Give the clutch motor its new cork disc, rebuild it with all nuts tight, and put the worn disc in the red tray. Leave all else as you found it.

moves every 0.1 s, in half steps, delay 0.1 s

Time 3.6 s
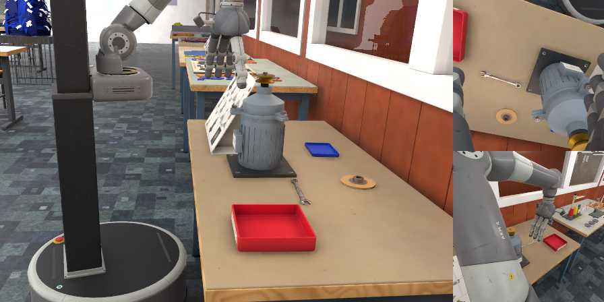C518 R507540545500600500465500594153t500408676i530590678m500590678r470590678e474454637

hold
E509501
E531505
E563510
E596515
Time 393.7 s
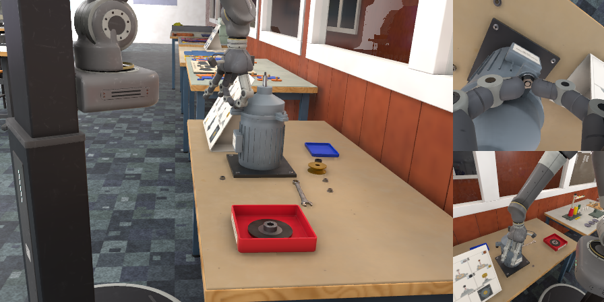C518 R512569586500600500445500584007t500483659i530622659m500513661r470624657e468422543

R500502500500552500500t500516489i500492506m500475482r500492506
R500500500500552500500t500517489i500493505m500474482r500492506
R500500500500540500500t500509495i500501500m500486492r500499501
R500500498500518500500t500499500i500508494m500500501r500505496
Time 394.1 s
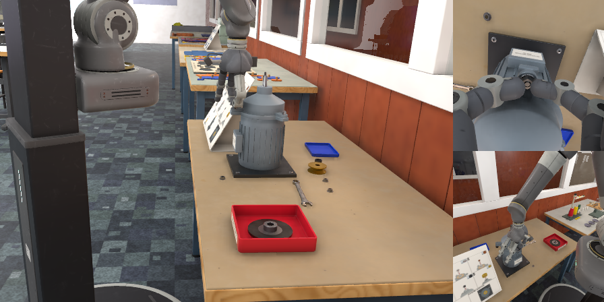C518 R512569586500600500480500598005t500484658i530609670m500512660r470616664e466422545

R500500498500504500500t500498500m500502500r500506495
Rt500496500m500504500r500504497
Rt500495500m500505500
Rt500495500i500504497m500506500r500502499
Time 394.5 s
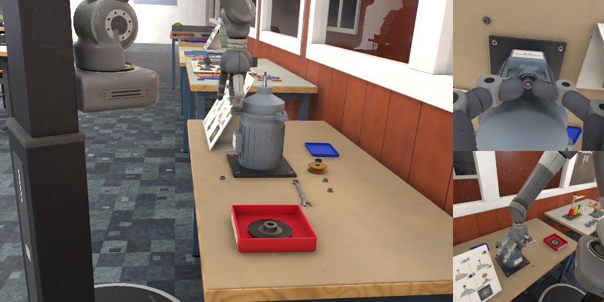C518 R512569586500600500484500599010t500482658i530616665m500515661r470622660e466422545

R500500502t500497500i500506495r500502499
Ri500506495r500502498
Ri500506495
hold
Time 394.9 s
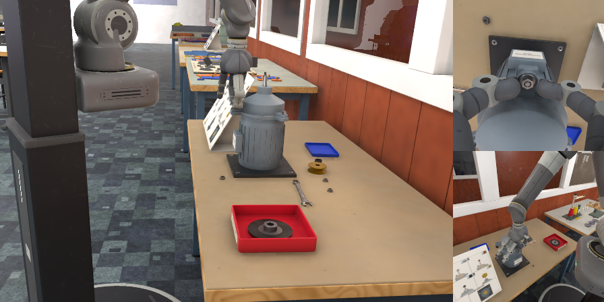C518 R512569586500600500484500599018t500478658i530621660m500519661r470623658e466422545

hold
Ri500502498
hold
hold
Rt500506499m500494499
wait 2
Rt500504500m500495500
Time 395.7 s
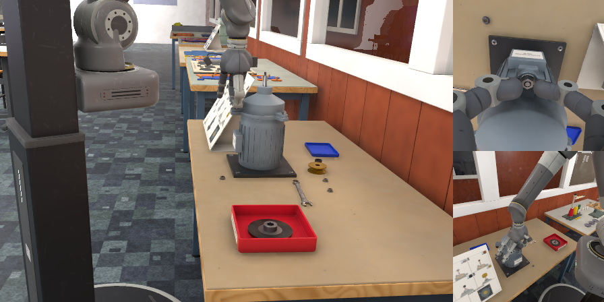C518 R512569586500600500484500599010t500482658i530622659m500515660r470624657e466422545

Rm500495500
Rt500498500
Rt500501499i500502498m500496498
Rt500508495i500499501m500487492r500495504
Rt500513492i500495504m500479486r500493506
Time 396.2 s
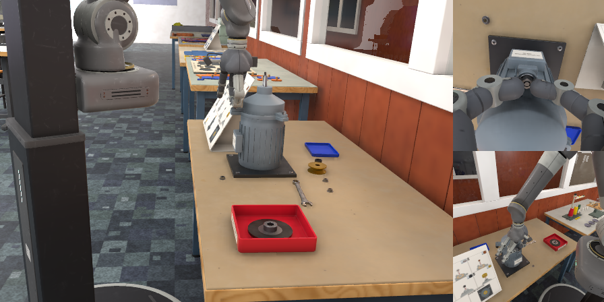C518 R512569586500600500484500599006t500483658i530622660m500512660r470624657e466422545

Rt500515490i500492506m500477483r500493506
R500500498500518500500t500516490i500491507m500475483r500492506
R500500498500550500500i500492506r500492506
R500500498500570500500i500492505r500492506
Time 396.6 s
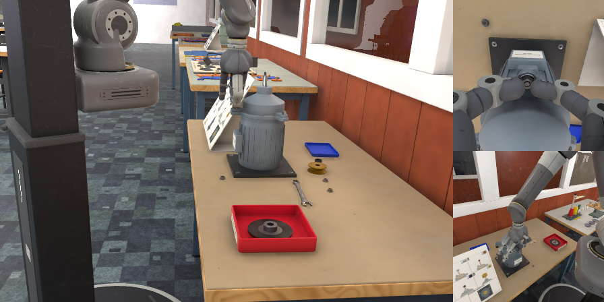C518 R512569586500600500495500600006t500484658i530614666m500512660r470615665e466422546

R500502498500576500500i500494504r500492505
R502502498500558500500t500508495i500499500m500486492r500498501
R500502498500526500500t500500499i500505497m500499500r500504497
R500502498500484500500t500499499m500501499
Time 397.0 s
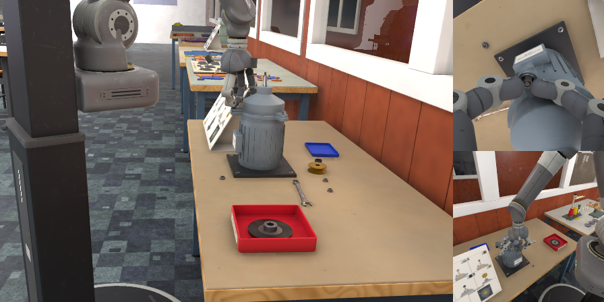C518 R512569586500600500540500592007t500483659i530608670m500513661r470609669e463422548

R500502498500442500500t500497500m500502500
R500502500500414500500
R498500500500404500500t500499500e511500489
R498498500500404500500t500506500i500512490m500494500r500512491
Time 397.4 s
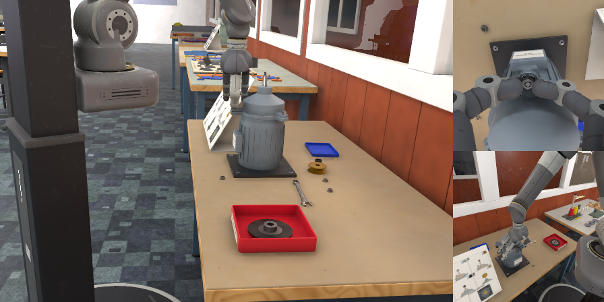C518 R512569586500600500493500600010t500481658i530613667m500514661r470613666e465422546

R498498502500408500500m500499499
R500500500500438500500
R502502500500486500500t500503497i500503497m500494496r500502498
R500502502500524500500t500508494i500497502m500483491r500498502
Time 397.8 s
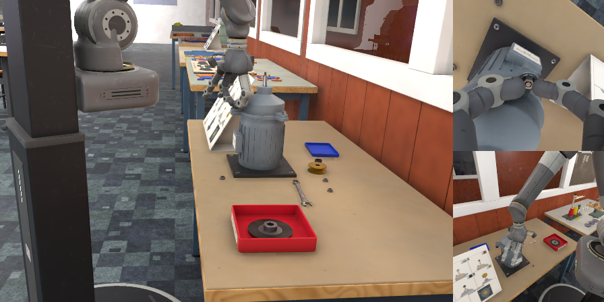C518 R512569586500600500442500581007t500484659i530624658m500515661r470623659e468422543

R500500502500544500500t500513490i500493506m500475484r500494505
R500500500500552500500t500516489i500492506m500474483r500492507
R500500500500552500500i500492506m500474483r500491507
R500500500500540500500t500508495i500499501m500486493r500498502
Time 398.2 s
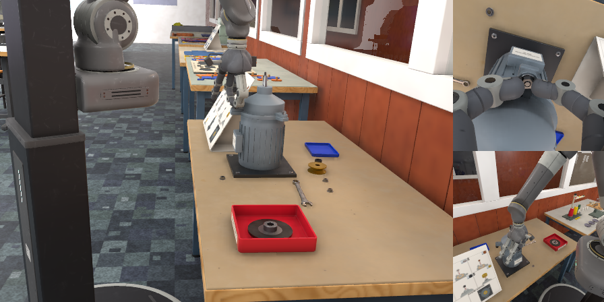C518 R512569586500600500471500596007t500483659i530617664m500513661r470617664e466422545

R502502500500518500500t500499500i500505496m500500501r500505496
Rt500498500m500502500r500508494
Rt500497500m500504500
R500500498t500495500m500505500
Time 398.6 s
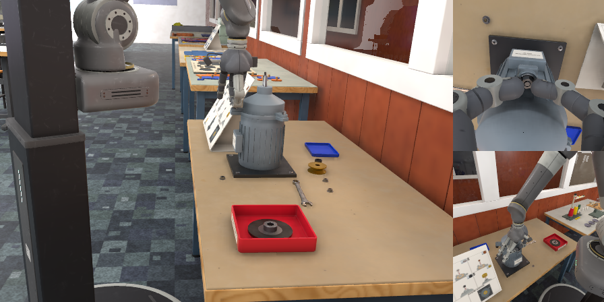C518 R512569586500600500484500599008t500482659i530619661m500513661r470619662e466422546

Ri500502498m500506500r500503498
Ri500503498m500504500r500504496
Rt500499499i500504497r500505496
hold
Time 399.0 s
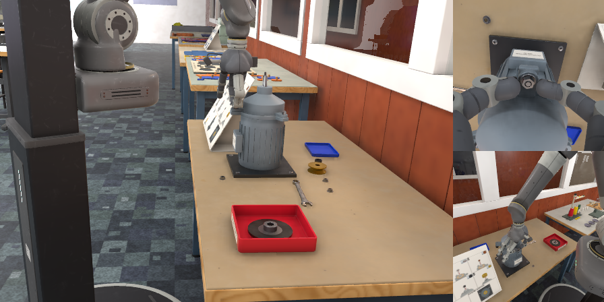C518 R512569586500600500484500599017t500478659i530622659m500519661r470620661e466422546

Ri500501499r500503498
hold
Ri500502498
Rm500500499r500501499
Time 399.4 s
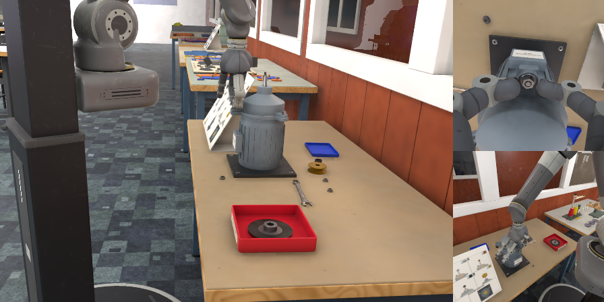C518 R512569586500600500483500599018t500478658i530623659m500520661r470624658e466422546

hold
hold
R500476500500502500500t500497500m500503500
R500448500500504500500
R500422500500506500500
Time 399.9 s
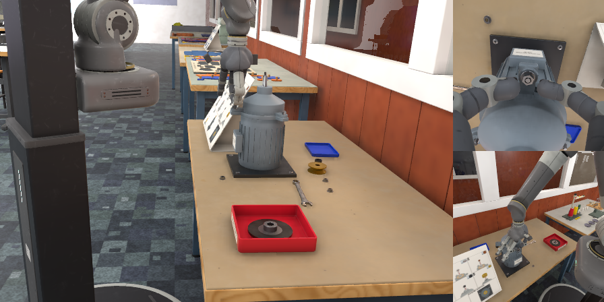C518 R512565586500600500485500599020t500477658i530623659m500521660r470623658e465421544

R502408500500510500500
R508404499500512502500
R515412493498512502500
R527428491498512500500
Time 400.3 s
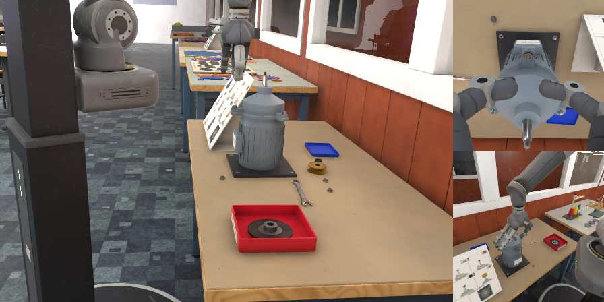C518 R512548586500600501491499600024t500476658i530623659m500522660r470623658e455416535

R539448488500512500500
R554468483500512502500
R566488478498512502500
R579510473498512500500
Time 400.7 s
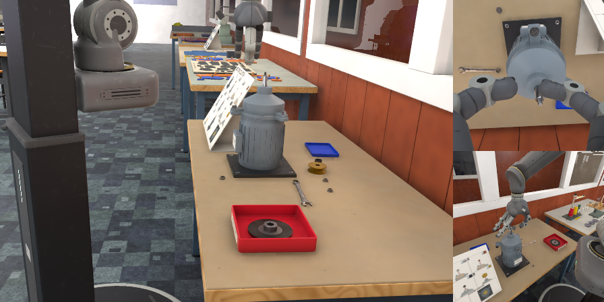C518 R521535583500600501500499600024t500475658i530623659m500522660r470623658e453415532

R587524472500514500500
R591534469500516500500
R591538469500518498500
R591540469500518498500
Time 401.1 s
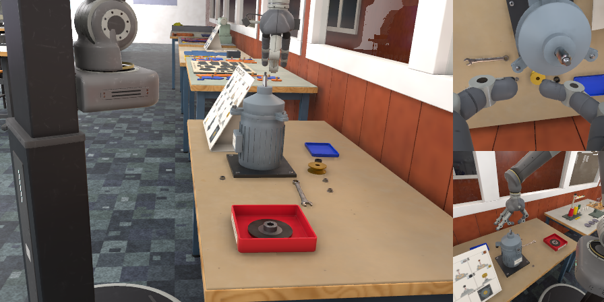C518 R542541576499600500513501599024t500475658i530623659m500522660r470623658e465419537

R591540469500518498500
R591540469500518498500
R589542470502518498500
R585550472502518498500
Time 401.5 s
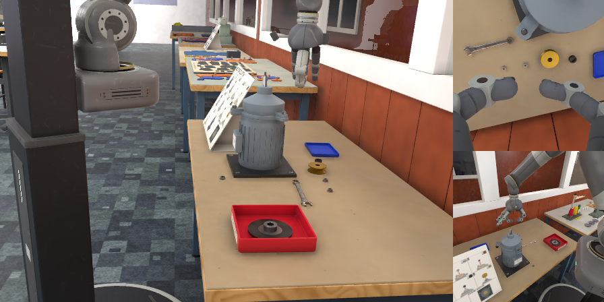C518 R562550569499600500526501596024t500475658i530623659m500522660r470623658e481428542

R579560473500516498500e565556518
R568574478500516498500
R556584483500516498500
R540592486500516498500
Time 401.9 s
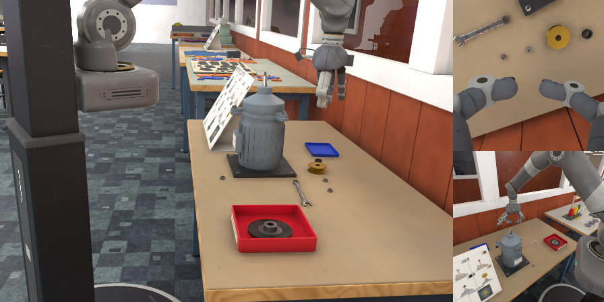C518 R579564564499600500539501592024t500475658i530623659m500522660r470623658e496441545

R525600492500516496500
R512602499500516496500
R504602500500514498500
R500602502502514498500
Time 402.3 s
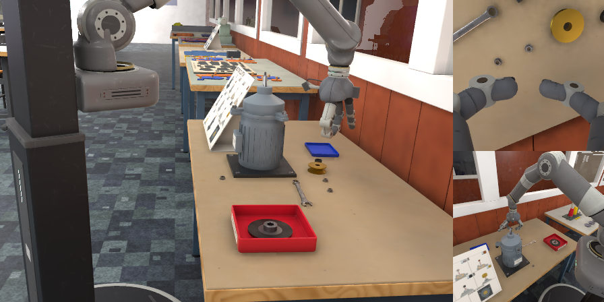C518 R584584562499600499549501587024t500475658i530623659m500522660r470623658e507455548

R498598502502512498500
R498582502500510498500
R498562502500508498500
R498532502
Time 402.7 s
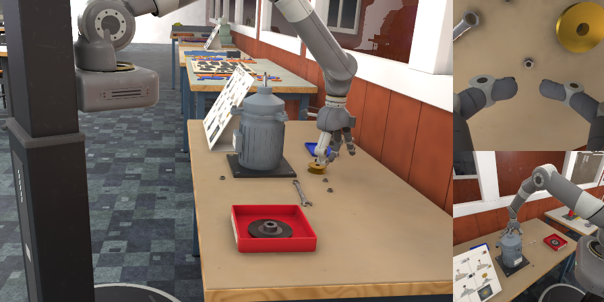C518 R584606562499600500558501582024t500475658i530623659m500522660r470623658e514468550

hold
R500498502
hold
hold
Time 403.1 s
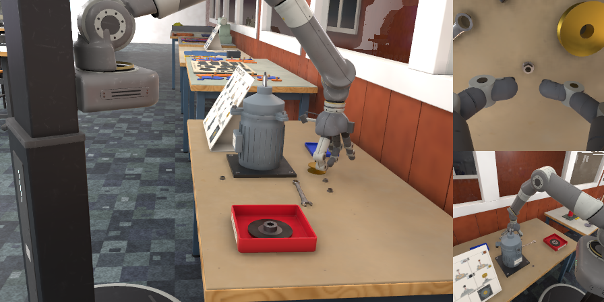C518 R584609562500600500558500581024t500475658i530623659m500522660r470623658e515470550

hold
R500516500
R500534500
R500538500500498500500
R500530500
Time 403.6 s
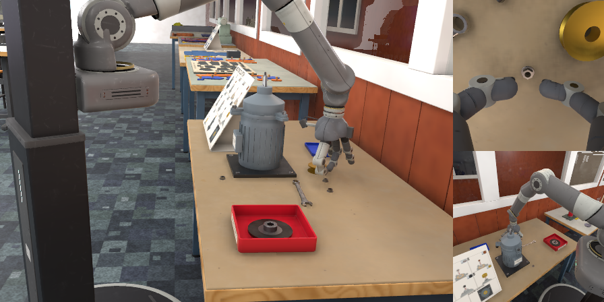C518 R584614562499600500558500581024t500475658i530623659m500522660r470623658e516473550

R498522500
R500516500
R502508500
hold
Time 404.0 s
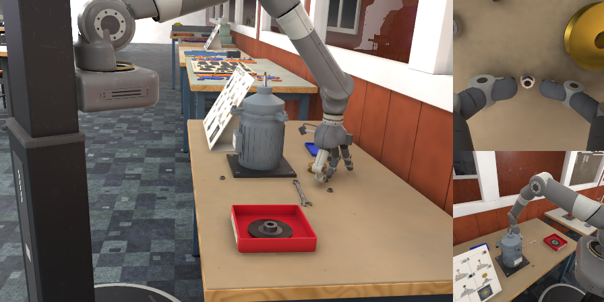C518 R584618562500600500557500582024t500475658i530623659m500522660r470623658e518477550

hold
Rt500505500i500502498m500496500
Rt500506500m500495500
Rt500506500m500495500
Rt500504500m500495500
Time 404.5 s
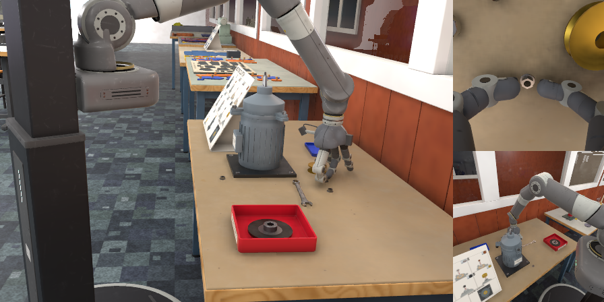C518 R584618562500600500557500582017t500479658i530622659m500519660r470623658e518477550

Rt500503500m500495500
Rt500503500m500495500
Rt500503500m500495500
Rt500504500m500495500
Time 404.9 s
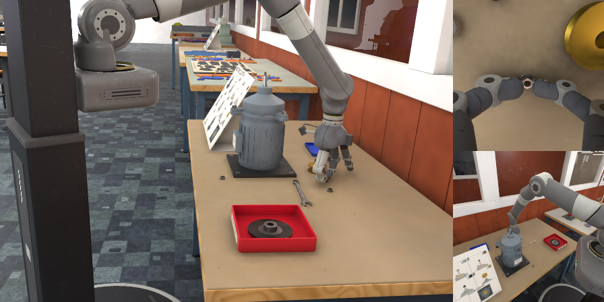C518 R584618562500600500557500582008t500483658i530622659m500514660r470623658e518477550

Rt500504500m500495500
Rt500501499i500502498m500498498r500501499
Rt500502497i500499500m500495496r500499501
Rt500504496i500495504m500492494r500494505
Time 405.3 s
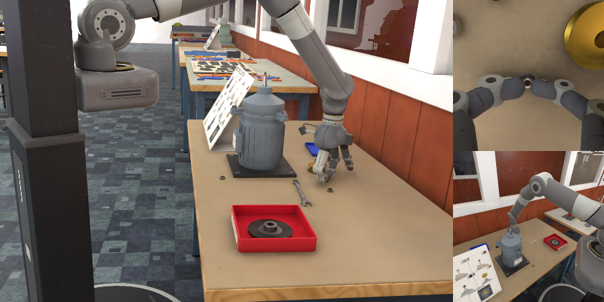C518 R584618562500600500558500582005t500484659i530622660m500512661r470623658e518477550

Ri500493506r500491507
Ri500494505m500492496r500491507
Ri500495503r500492506
Ri500495503r500492505
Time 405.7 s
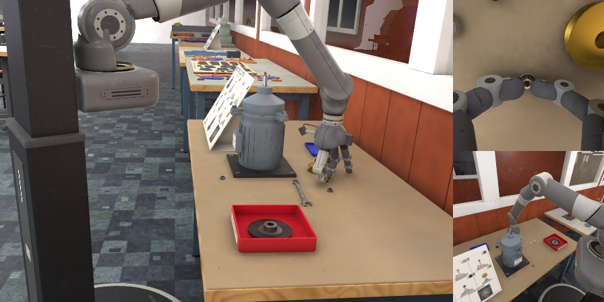C518 R584618562500600500557500582006t500483658i530613666m500512660r470614666e518477550

Ri500496503r500492505
Rr500492505
R498496498r500492505
R498486498
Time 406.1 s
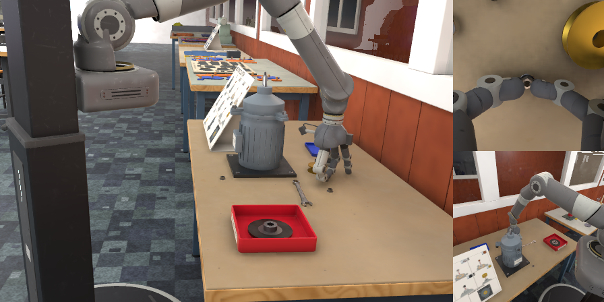C518 R584618562500600501557499582006t500483658i530609669m500512660r470608670e518476550

R498474498
R498460500
R494440501r500498501e477458508
R490422503
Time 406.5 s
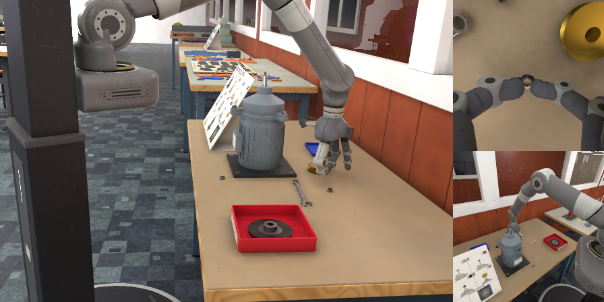C518 R584612562500600500558500582006t500483658i530609670m500512660r470602674e516472550

R481410506
R473404506
R461406510r500498501
R451412513
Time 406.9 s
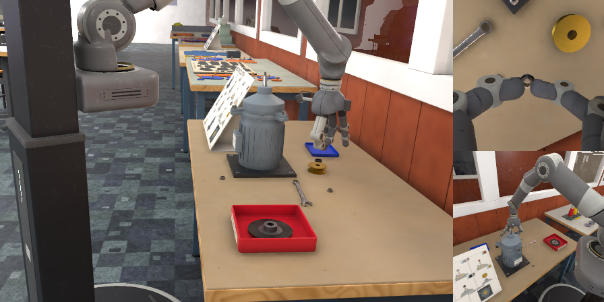C518 R579590563501600500557499582006t500483658i530609670m500512660r470600674e508457550

R442418515
R434424516498498502500
R428430517
R426436519
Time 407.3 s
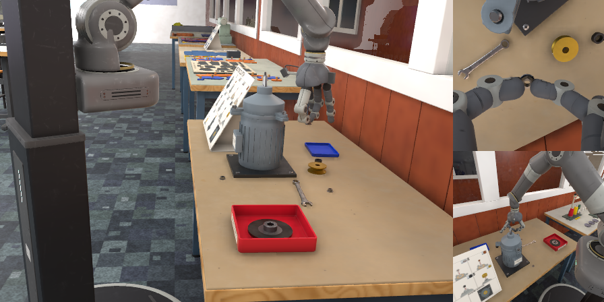C518 R565573566501600500557500582006t500483658i530609670m500512660r470599675e494441549

R432448516500500502500
R440462514
R457486510
R471504507
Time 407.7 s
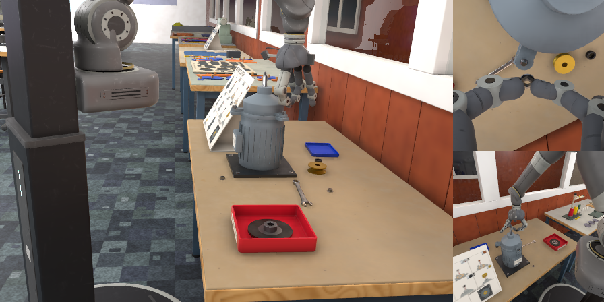C518 R551562570501600500557499582006t500483658i530609670m500512660r470599675e480430547

R485508505
hold
hold
hold
R500508500
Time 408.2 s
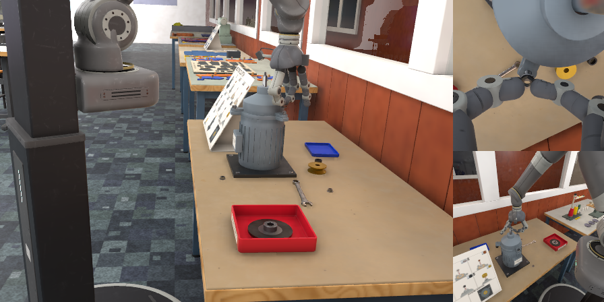C518 R549563571500600500557500582006t500483658i530609670m500512660r470599675e478429547

R500512500
R502512498
R502510498
R500508500
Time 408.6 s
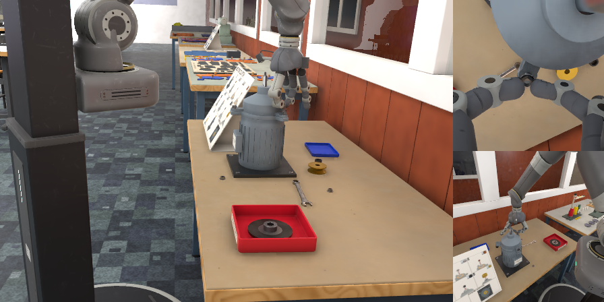C518 R549565570500600500557500582006t500483658i530609670m500512660r470599675e479430548

R500508502
R500506500
R500504500
hold
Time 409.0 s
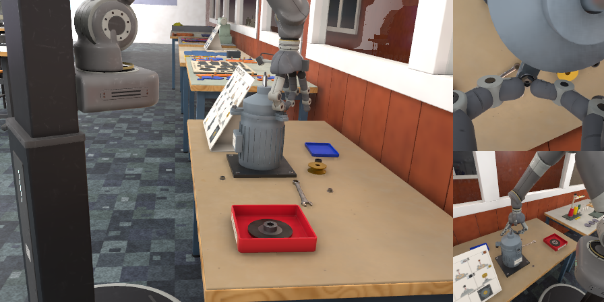C518 R549567571500600500557500582006t500483658i530609670m500512660r470599675e480430548

R500502500
hold
hold
R500502500500532500500
R500500500500566500500t500506497i500499500m500491495r500499500
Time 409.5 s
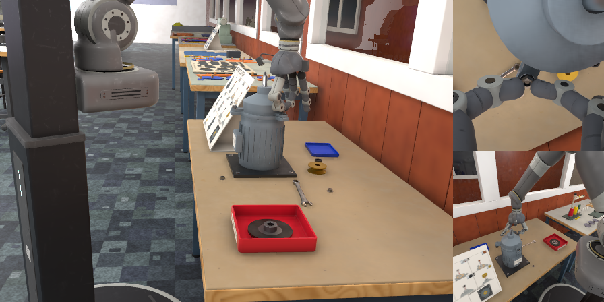C518 R549568571500600500557500582006t500483658i530609670m500512660r470599675e481431548

R500500498500578500500
R500500498500580500500r500499500e487506531
R500500498500580500500i500496502r500497501
R500500500500566500500t500504498m500493497r500498501
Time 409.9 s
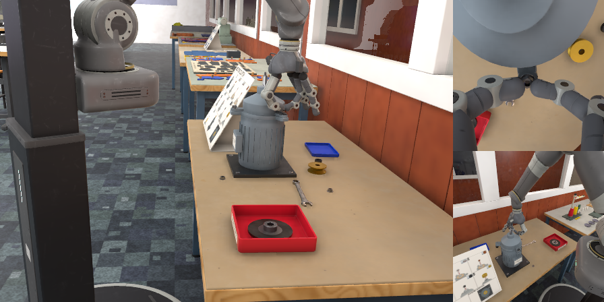C518 R549568570500600500592500540006t500484658i530607670m500512660r470598675e478431553

R500500500500502500500t500501499i500499501m500498499r500500501
R500502500500432500500t500499500i500502499m500501500r500502499
R498502500500402500500t500498500m500502500
R498500502500394498500t500501500i500519486m500498499r500527481
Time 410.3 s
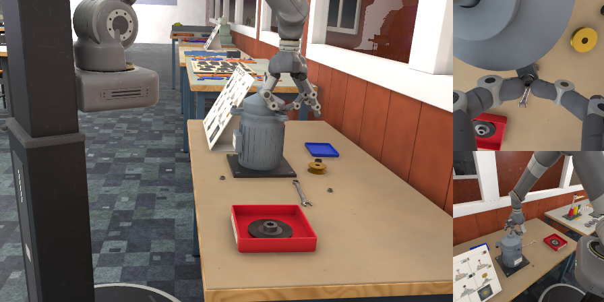C518 R549568570500600500593500537006t500483658i530606671m500513660r470597676e478432554

R498500502500392500500t500504499i500516488m500494498r500524484
R498500500500408500500t500504498i500507494m500493497r500515490
R500502498500484500500t500504498i500498502r500497502
R500502498500566500500t500505497i500492506m500492496
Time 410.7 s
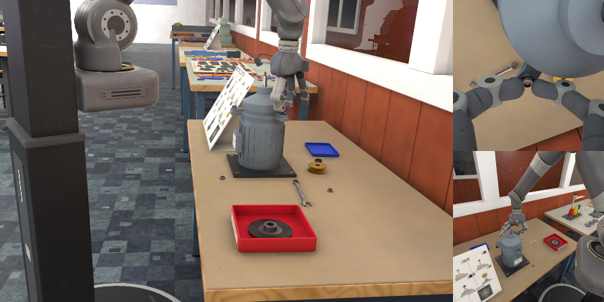C518 R549568571500600500540500592007t500483658i530620661m500513660r470619661e481430546

R500502498500602500500i500492506m500491496r500493505
R500502498500608500500i500494504m500491495r500492505e482508540
R500502498500608500500t500506497i500499500m500490495r500492505
R500502498500592500500t500504498i500503498m500492496r500495503
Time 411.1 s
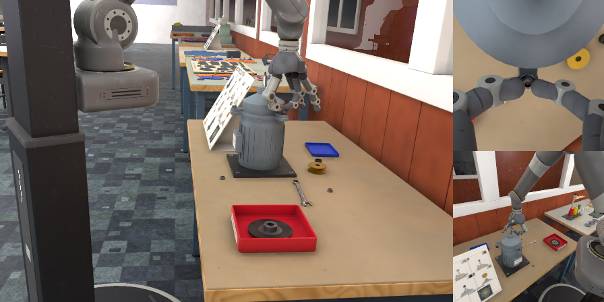C518 R549568570500600500587500550007t500483658i530607671m500513660r470611667e479431552

R500500498500516500500t500502499i500503498m500497499r500502499
R500502500500438500500t500499500i500503498m500501500r500505497
R500500500500402500500t500498500m500502500r500505497
R498500500500394500500t500501500i500517487m500498500r500516488
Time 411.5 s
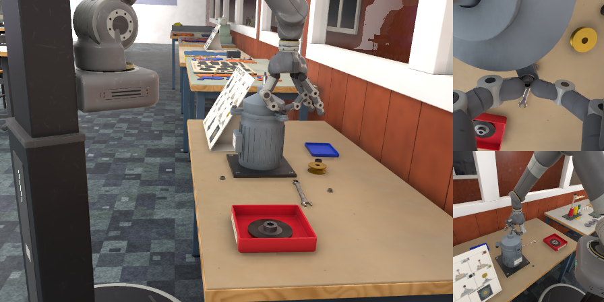C518 R549568570500600500596500528006t500484658i530606672m500513660r470608669e478431554

R498500502500392500500t500504499m500494498r500511492
R498500502500408500500t500504498i500513490m500493497r500503498
R500500500500484500500t500504498i500504497r500494505
R500502500500566500500i500499501m500493497r500492506
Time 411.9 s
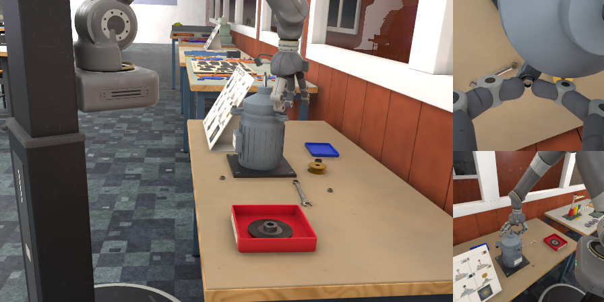C518 R548568571500600500540500592007t500483658i530618663m500513660r470620660e481430546

R500502500500602500500t500505497i500497502m500492496r500492506
R500502498500608500500i500496503r500492505e482508540
R500502498500606500500t500506497i500495504m500491495r500492505
R500500498500590500500t500504498m500493497r500495503
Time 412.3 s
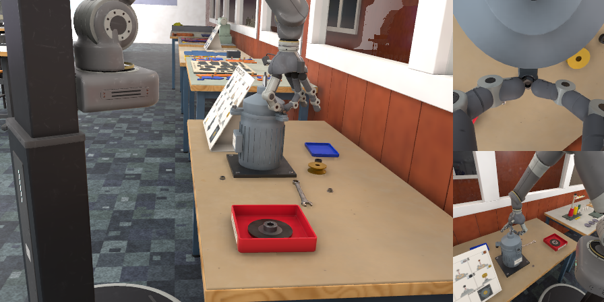C518 R549568570500600500587500549007t500484658i530615666m500513660r470611668e479431552

R500500498500516500500t500501499i500499500m500497499r500502499
R500502498500438500500t500499500i500503498m500501500r500505497
R500502500500402500500t500498500
R500500500500394500500t500501499i500512490m500498499r500516488
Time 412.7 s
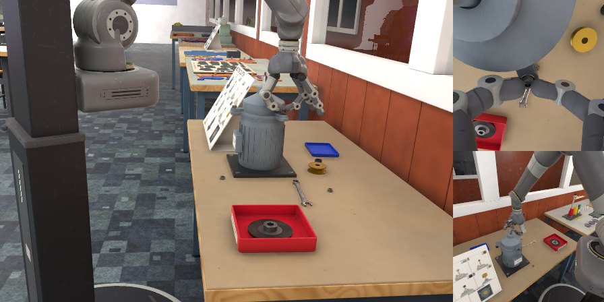C518 R549568570500600500593500536006t500484658i530612667m500513660r470609669e478431554

R498500502500392500500t500503499i500508493m500494498r500511492
R498500502500406500500t500504498i500504497m500493497r500503497
R500500500500484500500i500499500r500497502
R500500500500566500500t500504498i500497502m500493497r500493505
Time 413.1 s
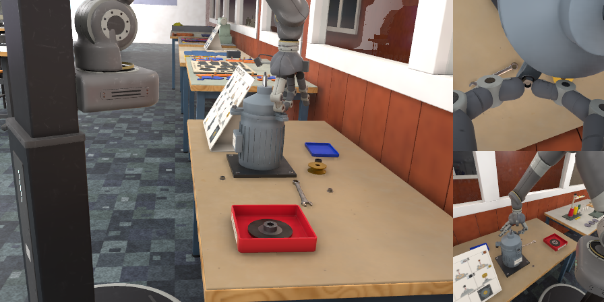C518 R548568571500600500540500592007t500483658i530619662m500513660r470620661e481430546

R500500498500602500500t500505498i500495504m500492496r500492506e482506537
R500500498500608500500i500492506
R500500498500606500500t500506497m500491495r500492505
R500500498500590500500t500504498i500495503m500493497
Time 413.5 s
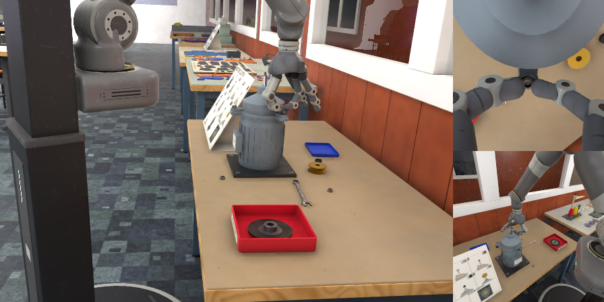C518 R549568570500600500587500549007t500484658i530615665m500513660r470612667e478431553

R500500498500514500500t500501499i500503498m500497499r500501499
R500502498500436500500t500499500i500506496m500501500r500505497
R500500498500402500500t500498500
R500500500500394500500t500501500i500511491m500498500r500515489
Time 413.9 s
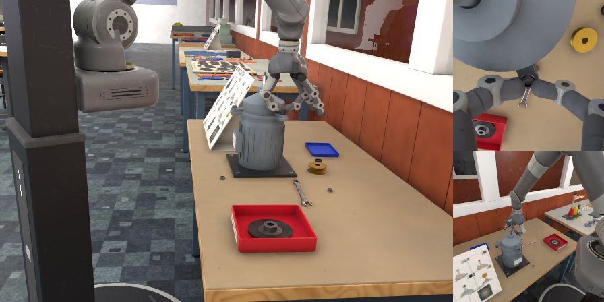C518 R549568570500600500593500536006t500484658i530614666m500513660r470610668e478432553

R498500504500392500500t500503499i500507494m500494498r500510492
R498500502500406500500t500504498i500503497m500493497r500502498
R500500500500484500500t500504498i500497502r500496503
R500502500500566500500t500504498i500493505m500493497r500492506
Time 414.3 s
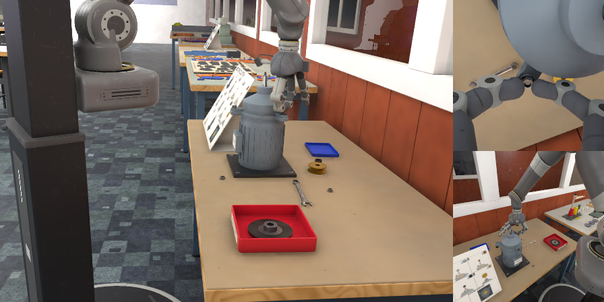C518 R549568570500600500540500592007t500483658i530621660m500513660r470620661e482430546

R500502500500602500500t500505497i500492506m500492496r500492506e482506538
R500502498500608500500i500492506r500492505
R500502498500606500500t500506497i500492505m500491495r500492505
R500500498500590500500t500504498i500495503m500493497r500495503
